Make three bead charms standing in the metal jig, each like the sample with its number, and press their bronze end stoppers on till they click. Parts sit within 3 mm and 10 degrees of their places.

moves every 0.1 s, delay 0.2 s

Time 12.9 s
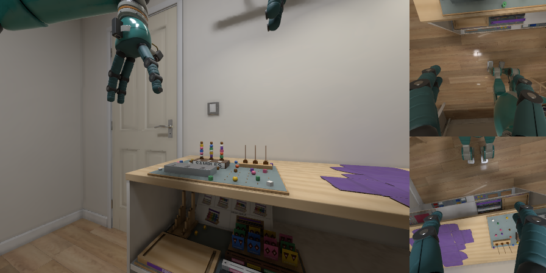C501 R538458286500600500414500550126t500425646i512574647m488574647e596418242 L460475327499600500586501449126t500575645i512426647m488426647e394444310 E530500

hold
R500497500e502505506 L500497500
R499489499e503509515 L500489499e500492500
R499481499501500499500e501507518 L500481499501500499500e500486500
R499475499e498501516 L500476499e501482501
R498473498e496496512 L499473499e502480501
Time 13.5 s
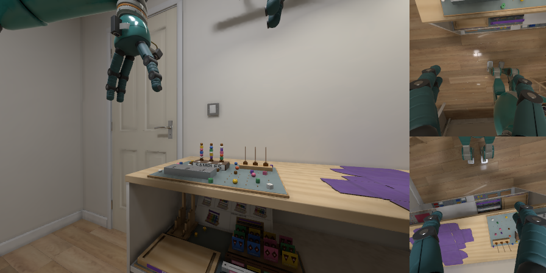C500 R537455288500600501413500550126t500425646i512574647m488574647e596423250 L459473329500600501587501450126t500575645i512426647m488426647e393443312 E530500

R499477499e496493508 L499476499e501480500
R500479500e496492505 L500479500e501481500
R500482500e496491503 L501483501e501483500
R501488501499500500500e498491500 L501487501e501487502
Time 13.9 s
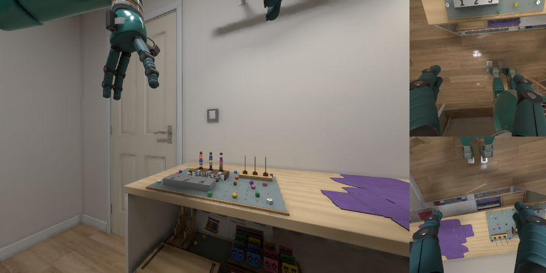C500 R536456282500600501413500550126t500425646i512574647m488574647e593432248 L458474323500600501587501450126t500575645i512426647m488426647e393446306 E530500

R501496503e500492497 L501495501499500500500e500492502
R501502503499500501500 L500502502498500501500e500498502
Le501504503
R501500500 L500500500500500500500
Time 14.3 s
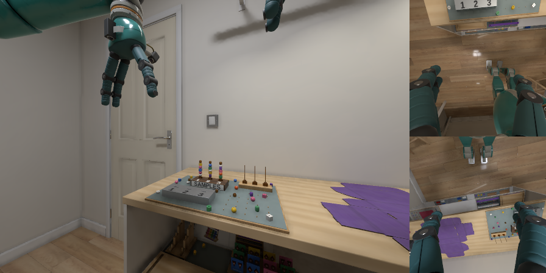C501 R535465279500600500413500550126t500425646i512574647m488574647e592441244 L457483319499600500587501450126t500575645i512426647m488426647e392454302 E530500

hold
hold
B504501500
B514503499
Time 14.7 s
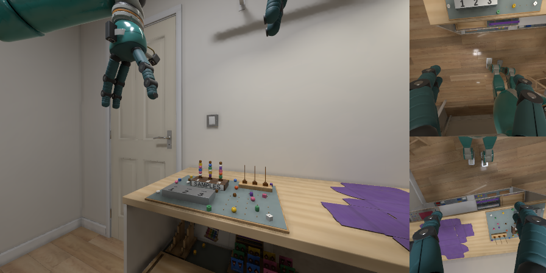C501 R536465279499600500413500550126t500425646i512574647m488574647e592442244 L457483319499600500587501450126t500575645i512426647m488426647e392455303 E530500

B527506497
B539508496
B549511496
B556512495
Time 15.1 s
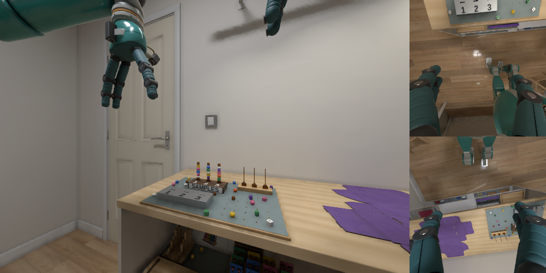C500 R541458284500600500414500551126t500425646i512574647m488574647e597435249 L463475326499600500586501449126t500575645i512426647m488426647e398448311 E530500

B559513495
B559513495
B555512495
B549510495
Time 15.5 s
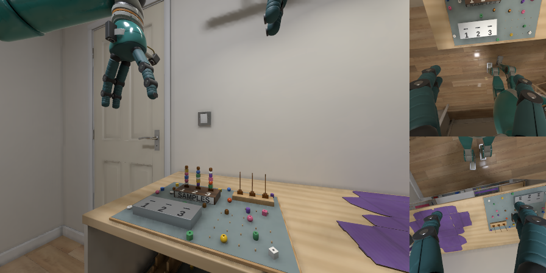C501 R538463289499600500413500550126t500425646i512574647m488574647e594439254 L460480330499600500586501450126t500575645i512426647m488426647e395452313 E530500

B539508496
B528506497
L499499497 B514503499
hold
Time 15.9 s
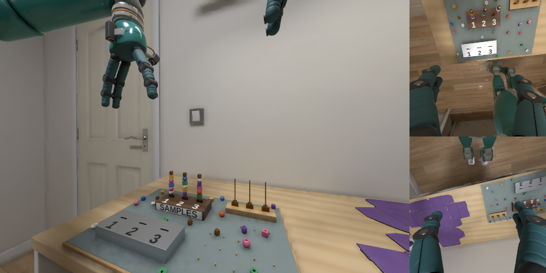C501 R540463286499600499414500551126t500425646i512574647m488574647e595439250 L462480327499600499586501449126t500575645i512426647m488426647e396452311 E530500

hold
hold
hold
hold
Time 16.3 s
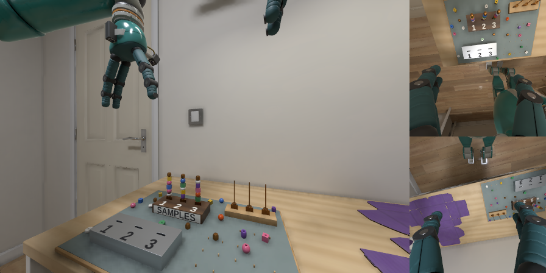C501 R540467282500600500414500550126t500425646i512574647m488574647e596443247 L462484323499600500586501449126t500575645i512426647m488426647e397456308 E530500

hold
hold
hold
hold
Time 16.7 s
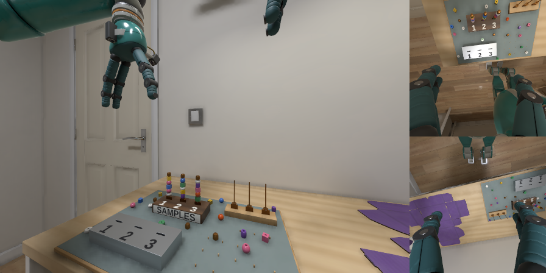C501 R540467282499600500414500551126t500425646i512574647m488574647e596443247 L462484324499600500586501449126t500575645i512426647m488426647e397456308 E530500

hold
E501509
E505533
E509564
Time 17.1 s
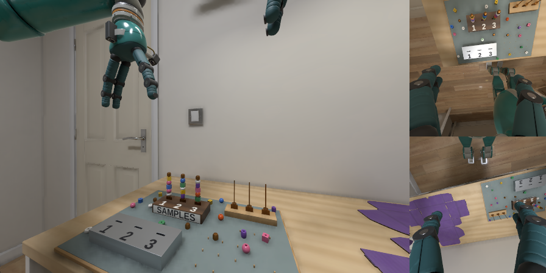C501 R540467283499600500414500551126t500425646i512574647m488574647e596443247 L463484324499600500586501449126t500575645i512426647m488426647e397456308 E530501

E512589
E513595
E511579
hold
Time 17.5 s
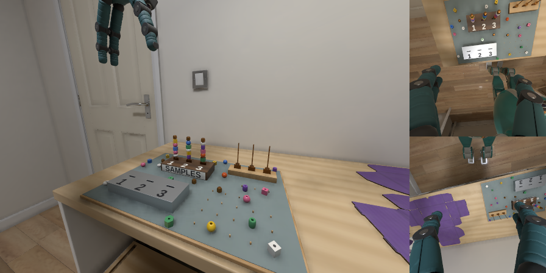C514 R538457281499600500415500553126t500425646i512574647m488574647e593433244 L461474325499600500585501447126t500575645i512426647m488426647e395446311 E533519

hold
hold
hold
hold
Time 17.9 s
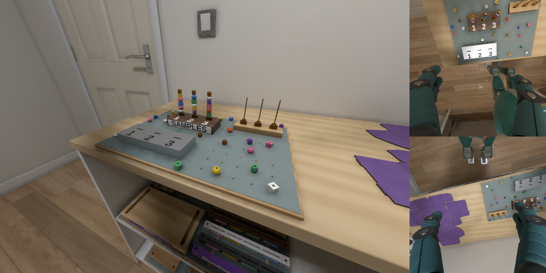C528 R545452279499600500417500555126t500425646i512574647m488574647e599428241 L470469325499600500583501445126t500575645i512426647m488426647e403441313 E534529

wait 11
R513500492e511493484 Lt500494500i500506500m500506500
R526500482e521487468 L500499500t500488500i500512500m500512500
R536499475e527486455 Lt500488500i500512500m500512500
R541500472e526486448 Lt500490500i500511500m500511500
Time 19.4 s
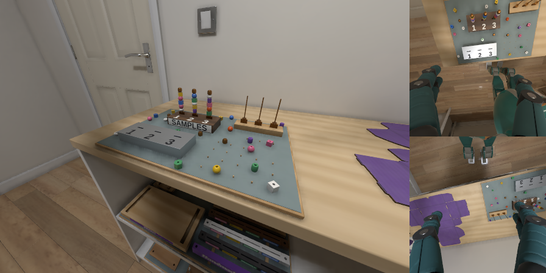C529 R549452277500600500417500555126t500425646i512574647m488574647e604425234 L470469325499600500583501445125t500571646i512430647m488430647e403441313 E534529

R543499471e524489444 Lt500493500i500511500m500511500
R542499471e519495450 Lt500495500i500511500m500511500
R537500475e516502459 Lt500495500i500511500m500511500
R530500480 Lt500494499i500511497m500511497
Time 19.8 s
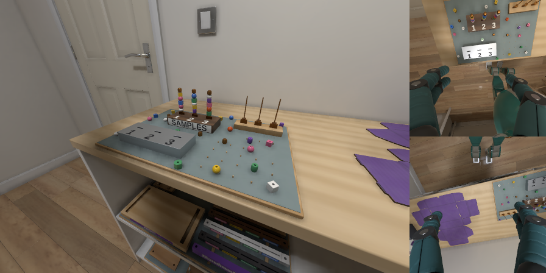C529 R567452265499600500417499555126t500425646i512574647m488574647e614421211 L470469325499600500583501444097t500559646i512445647m488445647e403441313 E534529

R517500489 Lt500492499i500511493m500511493
R505500497 Lt500492499i500513487m500513487
Lt500491498i500512487m500512487
Lt500491495i500511491m500511491
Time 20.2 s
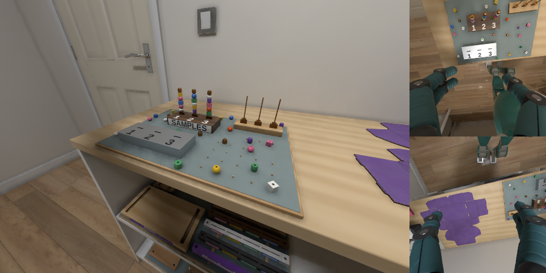C529 R577452258499600500417499555126t500425646i512574647m488574647e618423202 L470469325499600500583501445074t500551645i512460642m488460642e403441313 E534529

Lt500491491i500510496m500510496
Lt500489487i500509498m500509498
Lt500489489i500506499m500506499
Lt500491493i500505499m500505499
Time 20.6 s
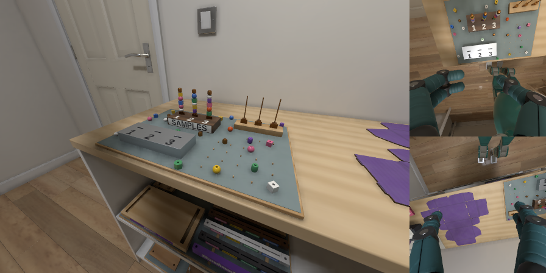C529 R577452258500600500417500555126t500425646i512574647m488574647e618423203 L470469325499600500583501445048t500539638i512474631m488474631e403441313 E534529

Lt500493498i500505500m500505500
L503501502500498500500t500495500
L508502506499494499500t500495500
L513504510499490499500i500500499m500500499
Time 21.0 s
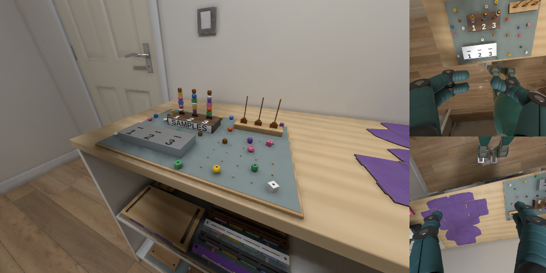C529 R577452258500600500417500555126t500425646i512574647m488574647e618423203 L470469325499600500583501445030t500528629i512480630m488480630e404441313 E534529

L518506514499485498500t500496499i500501499m500501499
L524509516498481498500t500495500i500501500m500501500
L529512519498477498500t500499499
L533515520498474499500t500498501i500500501m500500501
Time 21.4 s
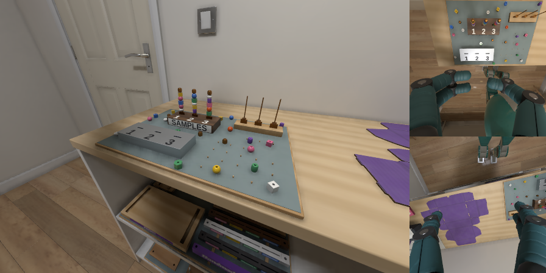C529 R577452258500600500417500555126t500425646i512574647m488574647e618423203 L476471330502600498592498461024t500523629i512482630m488482630e410444319 E534529

L537519521497472499500t500499500i500501500m500501500e532517519
L540522520497470500500t500498500i500499500m500499500e536520519
L542525519497468501500e538517516
L543527516497467502500t500499500e539517513
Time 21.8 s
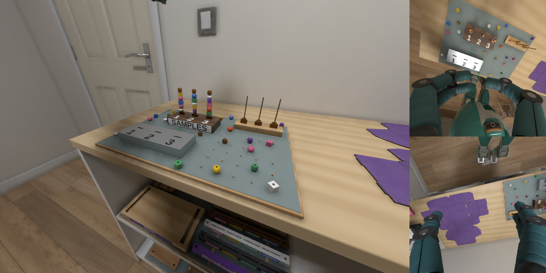C529 R577452258500600500417500555126t500425646i512574647m488574647e618423203 L492479339505600495600496501021t500520629i512482630m488482630e425451327 E534529

L543530513498466502500e540519511
L542532510498467503500e539519508
L540532507499469504500i500501500m500501500e539518505
L537531505500471504500e536517502
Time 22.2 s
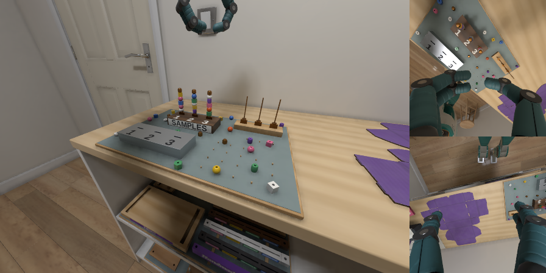C529 R577452258500600500417500555126t500425646i512574647m488574647e618423203 L511491346504600494587500549021t500519629i512481630m488481630e443459332 E534529

L532529502500474504500e532516500
L528526499500477504500e528514499
L524522498501481503500e524511498
L518518498501485503500e517509497
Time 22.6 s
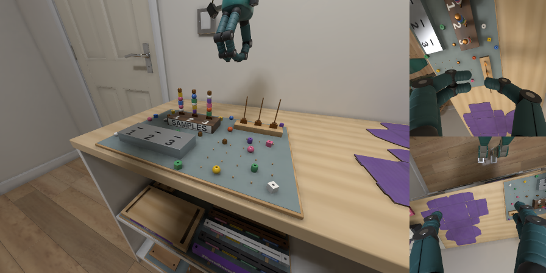C529 R577452258500600500417500555126t500425646i512574647m488574647e618423203 L526504348500600494559505581020t500519629i512482630m488482630e458466333 E534529

L512513499501489502500e513507498
L507509499501494501500
hold
hold
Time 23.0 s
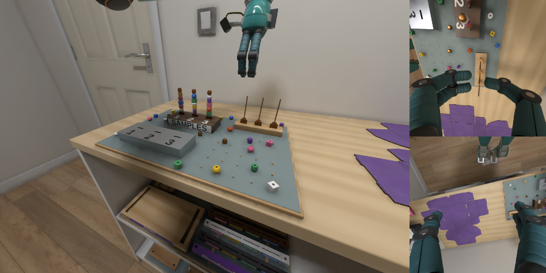C529 R577452258500600500417500555126t500425646i512574647m488574647e618423203 L533511347498600495540506591020t500519629i512482630m488482630e464469332 E534529

L500499500500500500500
L500500500
L500501500t500498500i500501500m500501500
L499511501e497499500
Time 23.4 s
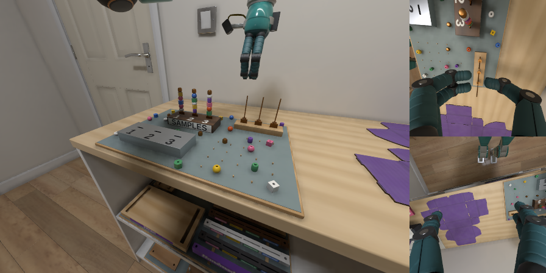C529 R577452258500600500417500555126t500425646i512574647m488574647e618423203 L534511347498600495540505592020t500519629i512482630m488482630e464469332 E534529

L499525502t500499500e494502500
R500500500 L499537502t500499500i500501500m500501500
L499546501t500500501
L500543501t500500501
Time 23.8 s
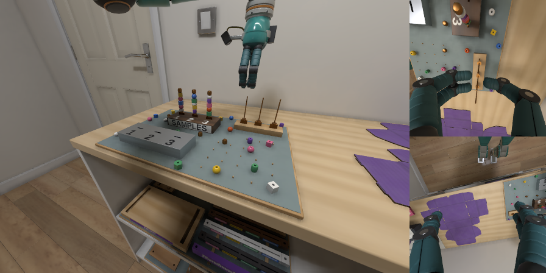C529 R577452258500600500417500555126t500425646i512574647m488574647e618423203 L533522348498600495540506592017t500518629i512483630m488483630e463471332 E534529

L500535500t500501500
L500521499t500500499
L500508500500499500500
hold
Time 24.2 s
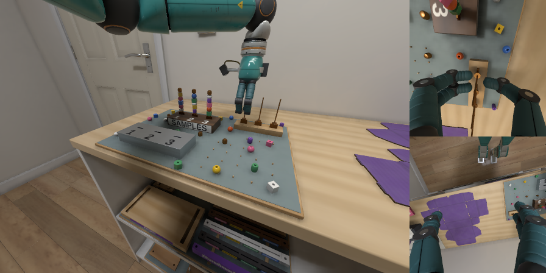C529 R577452258500600500417500555126t500425646i512574647m488574647e618423203 L533537348498600495540506591017t500518630i512484630m488484630e463478331 E534529

hold
L500504499
L500509498
L500512498
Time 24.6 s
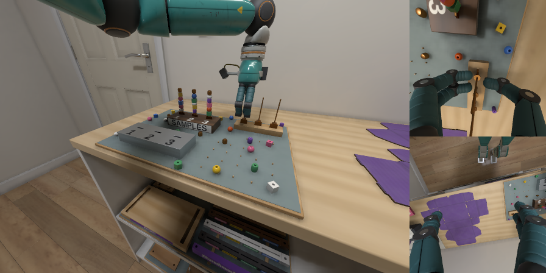C529 R577452258500600500417500555126t500425646i512574647m488574647e618423203 L533538348498600495539506592017t500517629i512484630m488484630e463479331 E534529

L500512500
L500510500
L500507500
hold
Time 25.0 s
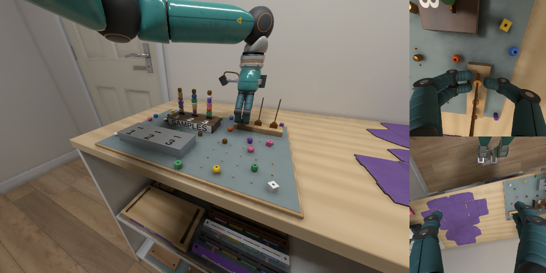C529 R577452258500600500417500555126t500425646i512574647m488574647e618423203 L533543347498600495539506592017t500517629i512484630m488484630e463481330 E534529

Lt500501501
Lt500497501i500504500m500504500
Lt500496501
Li500505500m500505500
Lt500497501i500505500m500505500
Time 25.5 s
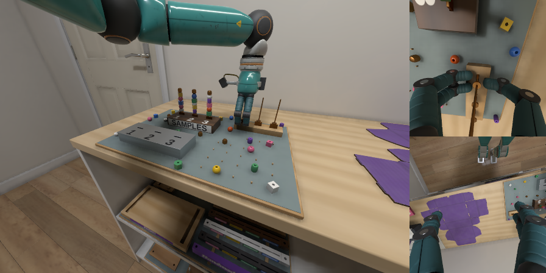C529 R577452258500600500417500555126t500425646i512574647m488574647e618423203 L533543348498600495539505592014t500516629i512485630m488485630e463482330 E534529

Lt500497501i500505500m500505500
Li500505500m500505500
Lt500497500i500505500m500499500
L500502500500500500500t500500499i500500499m500501499
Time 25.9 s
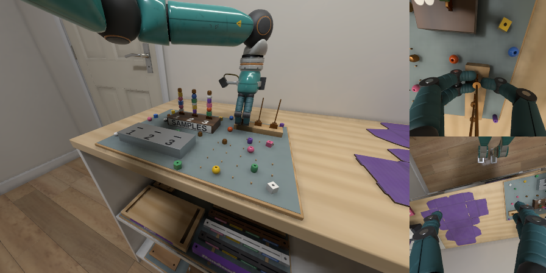C529 R577452258500600500417500555126t500425646i512574647m488574647e618423203 L533543348498600495539505592005t500512629i512491631m488490631e463482330 E534529

Li500500499m500502499
hold
hold
hold
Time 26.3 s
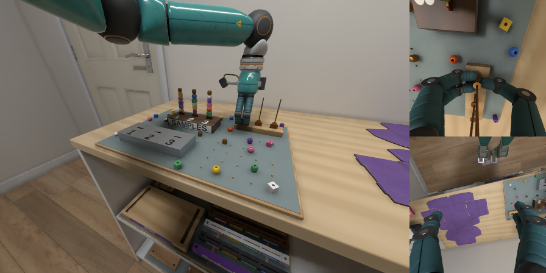C529 R577452258500600500417500555126t500425646i512574647m488574647e618423203 L533543348498600495539505592004t500512628i512491630m488491630e463482330 E534529

hold
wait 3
L499499500499500501500
L499496500498500501500
L500491500495500502500t500499500
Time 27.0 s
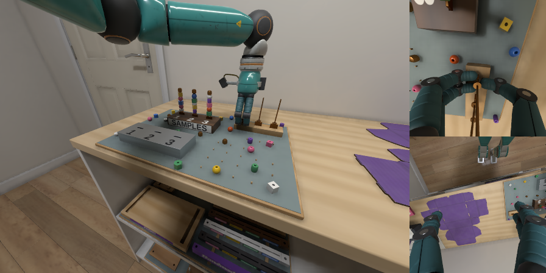C529 R577452258500600500417500555126t500425646i512574647m488574647e618423203 L533543347498600495539506592005t500513628i512491630m488491631e463482330 E534529

L501487500492500503500i500501499
L501485500491500504500
L500483500491500504500t500499500i500502500
L497477498494501502500t500499500
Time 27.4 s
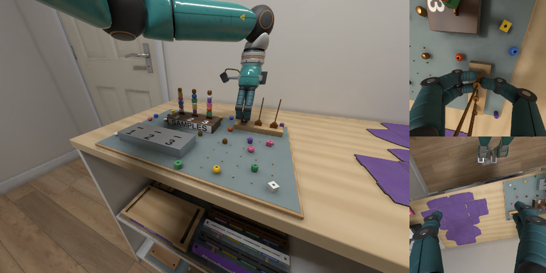C529 R577452258500600500417500555126t500425646i512574647m488574647e618423203 L533538347493599484538517591004t500512628i512492630m488492630e467479330 E534529

L492472496
L479473489499500498500t500498500
L466479481498500497500m500502499
L457487477498500497500
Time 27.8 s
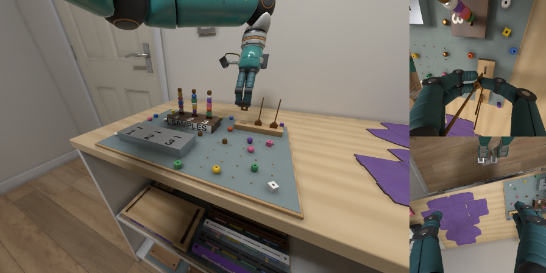C529 R577452258500600500417500555126t500425646i512574647m488574647e618423202 L529527344493598479539522589003t500512629i512493630m488492630e463475331 E534529

L453492474498500497500i500502499
L451494473498500497500
L451494472498500497500
L451497473498500497500t500498499
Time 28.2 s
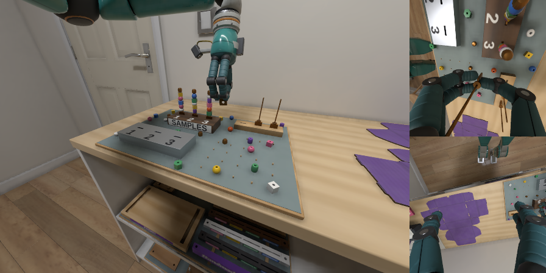C529 R577452258500600500417500555126t500425646i512574647m488574647e618423202 L509522333498597477540522589002t500511629i512493630m488492630e438473331 E534529

L454502474498500498500
L463513479498500498500
L474524485498500498500
L485529493
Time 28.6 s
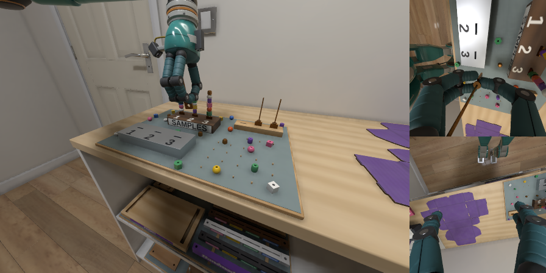C529 R577452258500600500417500555126t500425646i512574647m488574647e618423203 L490524322502597475541522589002t500511629i512493630m488492630e416468325 E534529

L494528498499500499500
L499518499
hold
hold
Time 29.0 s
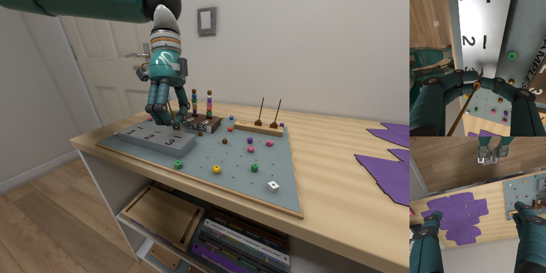C529 R577452258500600500417500555126t500425646i512574647m488574647e618423203 L486535320504596474542523588002t500511629i512493630m488492630e411471322 E534529

hold
L502502500498502504500
L503504499496504506500
L502505499497503505500
L500504500m500501500
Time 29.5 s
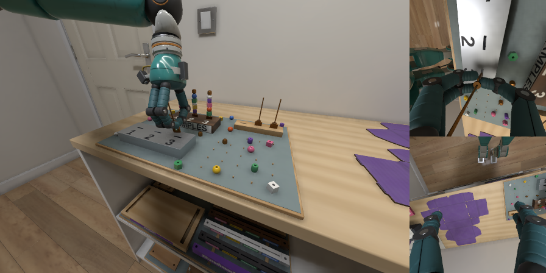C529 R577452258500600500417500555126t500425646i512574647m488574647e618423203 L487535320500596472543526587002t500511629i512493630m488492630e415473324 E534529

hold
hold
hold
hold
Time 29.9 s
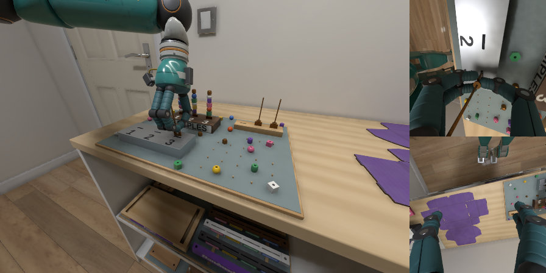C529 R577452258500600500417500555126t500425646i512574647m488574647e618423203 L487537319496595470543529586002t500511629i512493630m488492631e416474324 E534529

L500501500500500499500
L500502500
L500502500
L500502500
L499501501
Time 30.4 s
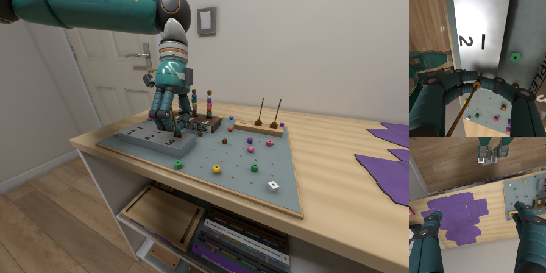C529 R577452258500600500417500555126t500425646i512574647m488574647e618423203 L487537319497595470543528586002t500511629i512493630m488492631e415475324 E534529

L498501501
L498500501
L499500501501500501500
L500501500502500504500
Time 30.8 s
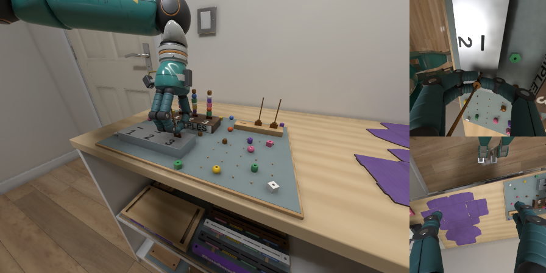C529 R577452258500600500417500555126t500425646i512574647m488574647e618423203 L486538320497595470543528586002t500511629i512493630m488492631e415474324 E534529

L501502499503500506500
L502502499503500508500
L503503498503500508500
L502502499502500505500
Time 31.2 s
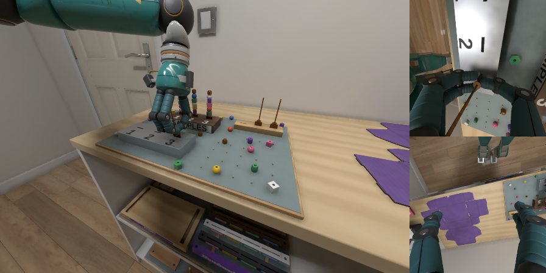C529 R577452258500600500417500555126t500425646i512574647m488574647e618423203 L486538320491596473541528587002t500511629i512493630m488492631e419476326 E534529

L501501500
hold
hold
hold
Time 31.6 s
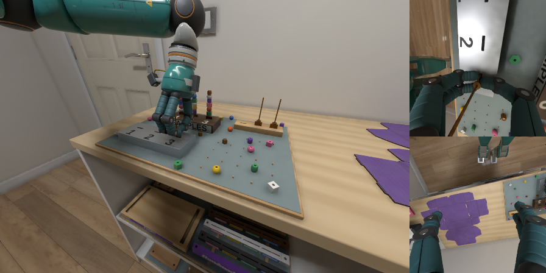C529 R577452258500600500417500555126t500425646i512574647m488574647e618423203 L487539320485596476540529587002t500511629i512493630m488492631e422477327 E534529

Lt500499499
Lt500501500i500500501m500501500
Lt500502500i500498500m500498500
Lt500503500i500497500m500497500
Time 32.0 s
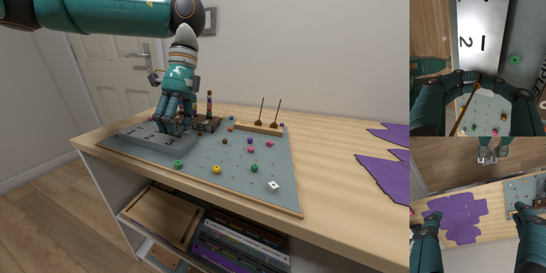C529 R577452258500600500417500555126t500425646i512574647m488574647e618423203 L487539320485596476540529587002t500511629i512493630m488492631e422477327 E534529

Lt500504500i500495500m500495500
Lt500506500i500492500m500492500
Lt500505500i500493500
hold
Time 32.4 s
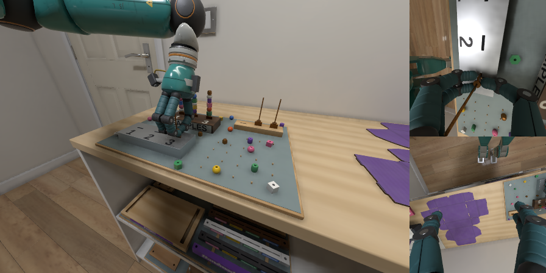C529 R577452258500600500417500555126t500425646i512574647m488574647e618423203 L487539320485596475540529587009t500515629i512489630m488489631e422477327 E534529

Lt500501500
Lt500499500
hold
hold
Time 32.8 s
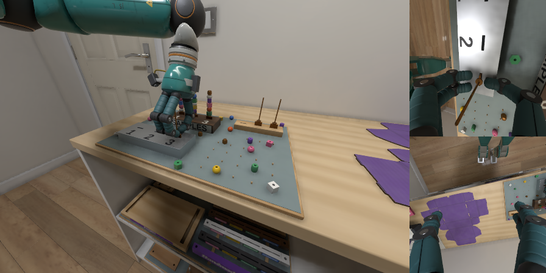C529 R577452258500600500417500555126t500425646i512574647m488574647e618423203 L487539320485596475540529587019t500519629i512483630m488483631e422477327 E534529

hold
hold
hold
hold
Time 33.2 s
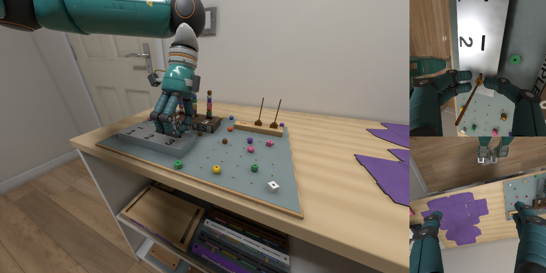C529 R577452258500600500417500555126t500425646i512574647m488574647e618423203 L487539320485596475540529587018t500518629i512483630m488483631e422477327 E534529

hold
L500488500
L500473500
L502461501502500499500
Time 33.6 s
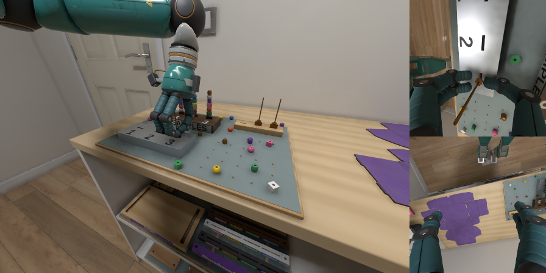C529 R577452258500600500417500555126t500425646i512574647m488574647e618423203 L487538319485596475540529587018t500518629i512483630m488483631e422476327 E534529

L505457502
L513462505502500498500e511483505
L522472509503500498500
L532484513503499498500
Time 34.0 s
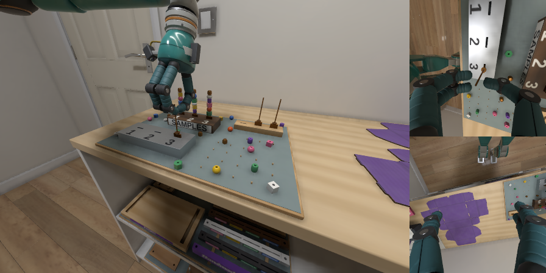C529 R577452258500600500417500555126t500425646i512574647m488574647e618423203 L489522320486597478540526588018t500518629i512483630m488483631e423468328 E534529

L541494517503499498500
L547501519504499498500e542498508
L550503520505499497500e543495506
L550503521505500496500
